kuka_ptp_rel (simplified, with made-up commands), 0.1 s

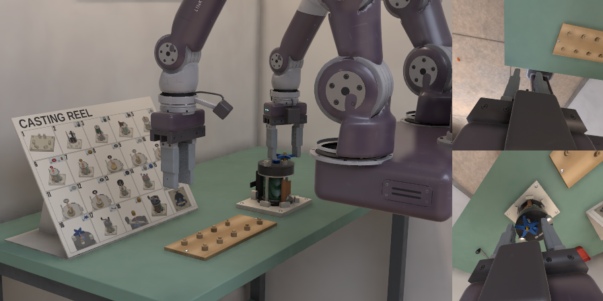R joints 9 24 32 92 0 32 -158, 442 -251 989, -1 0 -100, 52 85 0, 56. L joints 12 6 33 111 0 30 -12, 362 251 1038, 0 0 -100, -1 -100 0, 32. Torso joints 797. Base. Camera -401 1183 1348, 57 -80 -21, -81 -58 1

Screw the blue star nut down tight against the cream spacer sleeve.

R: PTP_REL {A1 0.01, A2 -0.01, A3 -0.04, A4 -0.01, A5 0.01, A6 0.11, A7 -0.55}
R: GRIP(53.3)
